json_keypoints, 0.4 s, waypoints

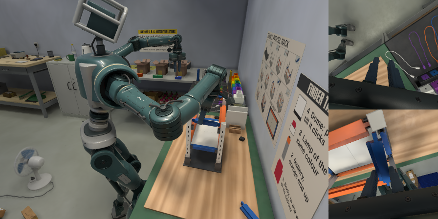R 353 -371 249, -14 16 -98, -73 -68 0, 26. L 550 228 302, 1 0 -100, 100 5 1, 21. Base. Camera -61 -939 645, 35 82 -45, 91 -41 -3
{"right": {"points": [370.0, -389.7, 366.0, 369.8, -355.2, 248.8, 336.4, -386.4, 248.6]}, "left": {"points": [549.2, 227.8, 422.2, 570.3, 229.1, 302.3, 529.4, 227.1, 302.1]}, "base": [0.0, 0.0, 0.000]}

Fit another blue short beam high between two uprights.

{"right": {"points": [365.2, -398.5, 365.7, 354.5, -373.4, 248.4, 339.8, -388.2, 248.4]}}
